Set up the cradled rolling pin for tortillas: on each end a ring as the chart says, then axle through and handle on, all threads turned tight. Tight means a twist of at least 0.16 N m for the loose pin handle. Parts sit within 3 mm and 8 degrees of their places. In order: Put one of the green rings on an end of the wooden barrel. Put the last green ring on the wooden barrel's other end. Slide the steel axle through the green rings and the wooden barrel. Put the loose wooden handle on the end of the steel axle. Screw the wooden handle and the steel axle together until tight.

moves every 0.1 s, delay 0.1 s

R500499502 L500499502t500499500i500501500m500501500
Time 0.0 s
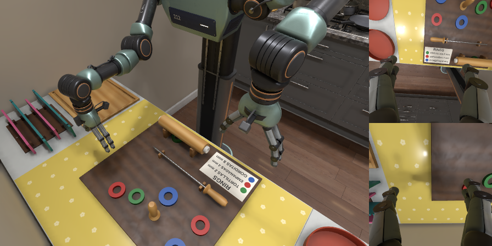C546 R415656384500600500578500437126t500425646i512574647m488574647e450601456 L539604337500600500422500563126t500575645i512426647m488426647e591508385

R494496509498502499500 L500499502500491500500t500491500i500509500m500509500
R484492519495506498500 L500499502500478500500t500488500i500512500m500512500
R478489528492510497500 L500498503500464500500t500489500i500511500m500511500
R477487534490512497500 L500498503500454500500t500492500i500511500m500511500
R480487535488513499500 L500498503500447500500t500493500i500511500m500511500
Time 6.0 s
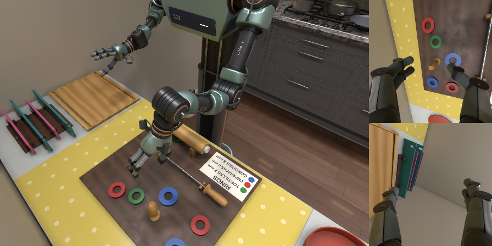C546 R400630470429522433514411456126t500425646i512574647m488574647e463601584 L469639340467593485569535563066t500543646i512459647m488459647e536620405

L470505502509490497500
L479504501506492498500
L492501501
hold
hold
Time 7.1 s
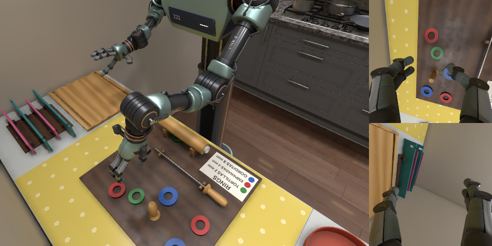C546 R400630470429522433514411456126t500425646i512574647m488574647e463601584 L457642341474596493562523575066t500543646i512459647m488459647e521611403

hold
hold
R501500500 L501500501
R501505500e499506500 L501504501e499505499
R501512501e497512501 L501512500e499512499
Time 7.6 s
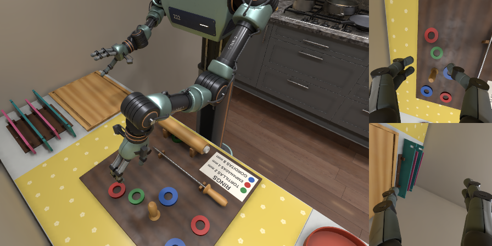C546 R400630470429522433514411456126t500425646i512574647m488574647e464601584 L458642341474596493562523575066t500543646i512459647m488459647e521611403

R501519501e499519500 L501519500e500518499
R501524500e505524498 L501524500e500521500
R501525500e506525497 L501525501e501522501
R501521501e502522499 L501521501e500521500
R502520501e500521500 L501520501e500520500
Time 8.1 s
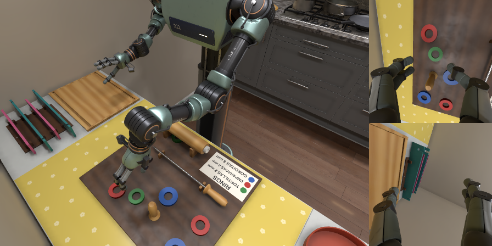C546 R400642470429522433514411456126t500425646i512574647m488574647e465611583 L458654341474596493562522575066t500543646i512459647m488459647e522621403

R502520501e499520500 L501519500e500520499
R501520500e499521500 L501520500e500520499
R501518500e498520500 L501519500e500520499
R501519500e498520500 L501519501e500520500
R501518501e497520501 L501518501e500520499
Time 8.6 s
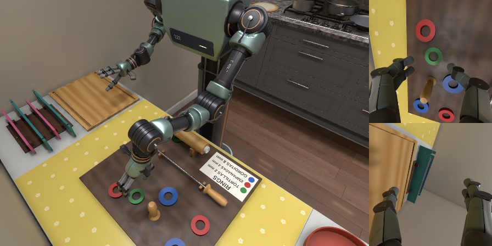C546 R400653470429522433514411456126t500425646i512574647m488574647e465623583 L457665341474596493562523575066t500543646i512459647m488459647e522633403

R501515501e492517503 L501515501e499519498
R501507500e492510502 L501506500e499511498
hold
hold
L502500501
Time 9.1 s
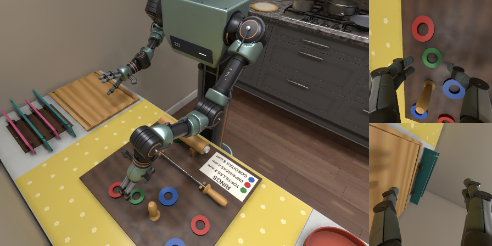C546 R400659470429522433514411456126t500425646i512574647m488574647e463630584 L457670341474596493562523575066t500543646i512459647m488459647e521640402

hold
hold
L500502500501500497500
L498506500502500493500
L496510499503501489500
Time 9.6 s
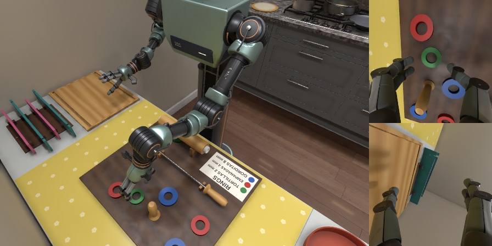C546 R400659470429522433514411456126t500425646i512574647m488574647e464630584 L458671341477597494562520576066t500543646i512459647m488459647e521640402

L494513499504501486500
L494516499503501486500
L496519499502501489500t500499500i500501500m500501500
L499519500501501493500t500491500i500505500m500505500
R502499501 L501516500t500495500
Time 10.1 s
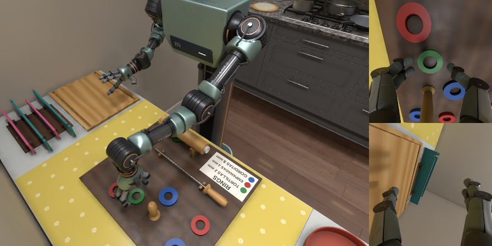C546 R400659470429522433514411456126t500425646i512574647m488574647e464630584 L455681340499600500566500575066t500542646i512459647m488459647e511628398

L502511501t500495500i500505500m500505500
Lt500495500i500505500m500505500
L502502501i500505500m500505500
Lm500505500
Lt500495499i500503500m500503500
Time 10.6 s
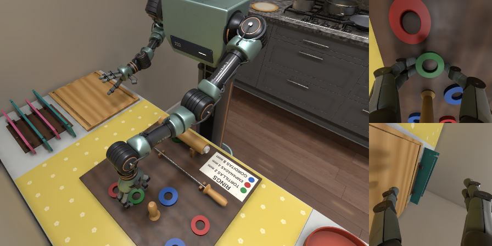C546 R400659470429522433514411456126t500425646i512574647m488574647e464630584 L455684340500600500566500575054t500536646i512465647m488465647e510626397

L504496502502499502500t500488497i500508499m500507499
L508487504504499504500t500481496i500512498m500512498
L514482508507500508500t500482495i500513497m500514497
L521484513510500512500t500482496i500515497m500516497
L526488515512500514500
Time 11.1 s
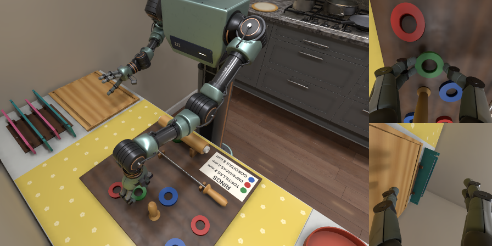C546 R400659470429522433514411456126t500425646i512574647m488574647e464630584 L458679343491599507566500575049t500533645i512466646m488466647e514631398

L526489515513500515500
L525489515513500514500
L525490516513499514500
L525490516513499515500
L525490516513500515500
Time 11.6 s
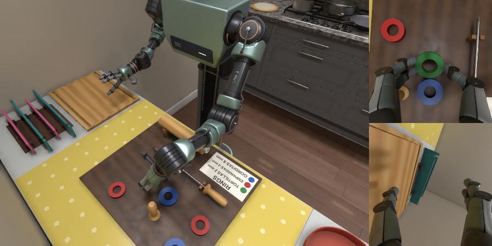C546 R400659470429522433514411456126t500425646i512574647m488574647e464630584 L471673352465589528565501576049t500533645i512466646m488466647e535643397

L525490516514500515500
L524490515513500515500t500484496i500514497m500514497
L524490516513500514500
L524490517513500514500
L524489517513500515500
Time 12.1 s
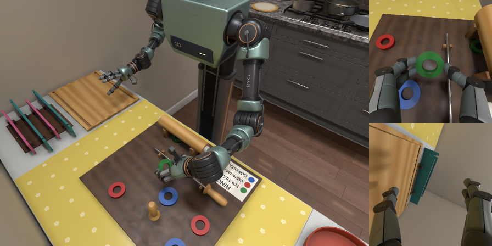C546 R400659470429522433514411456126t500425646i512574647m488574647e464630584 L484668361443568547564501577049t500533645i512466646m488466646e559647396

L524490516513500515500
L524490516514500515500
L523490516513500515500
L523491516512500515500
L523491517513500515500
